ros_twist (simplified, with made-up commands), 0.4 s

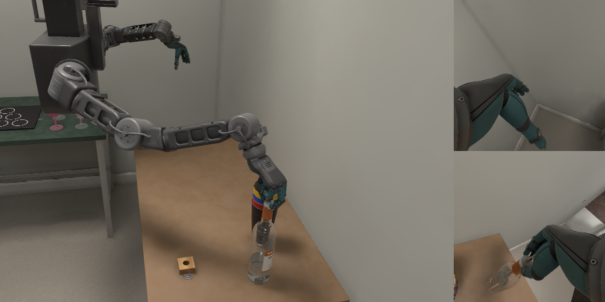R 653 -687 305, 1 1 -100, 61 -79 0, 21, tips 15 26 125, 24 62 126, 6 62 125, -10 43 56. L 439 450 335, 13 -4 -99, -55 -84 -4, 96, tips 15 12 123, 21 -106 124, 4 -106 125, -13 -107 122. Base. Camera 387 -1527 956, 14 86 -50, 99 -13 6

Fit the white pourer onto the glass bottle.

right_twist: {linear: {x: 0.000, y: 0.000, z: 0.000}, angular: {x: 0.00, y: 0.00, z: 0.00}}
right_gripper: {position: 0.029}
right_thumb: {thumb_x: -0.007, thumb_y: -0.058, thumb_z: 0.013}
right_index: {index_x: 0.006, index_y: 0.038, index_z: 0.009}
right_middle: {middle_x: 0.001, middle_y: 0.027, middle_z: 0.006}
right_ring: {ring_x: 0.000, ring_y: 0.000, ring_z: 0.000}
left_twist: {linear: {x: 0.000, y: 0.000, z: 0.000}, angular: {x: 0.00, y: 0.00, z: 0.00}}
left_gripper: {position: 0.096}
left_thumb: {thumb_x: 0.000, thumb_y: 0.000, thumb_z: 0.000}
left_index: {index_x: 0.000, index_y: 0.000, index_z: 0.000}
left_middle: {middle_x: 0.000, middle_y: 0.000, middle_z: 0.000}
left_ring: {ring_x: 0.000, ring_y: 0.000, ring_z: 0.000}
cmd_vel: {linear: {x: 0.000, y: 0.000}, angular: {z: 0.000}}
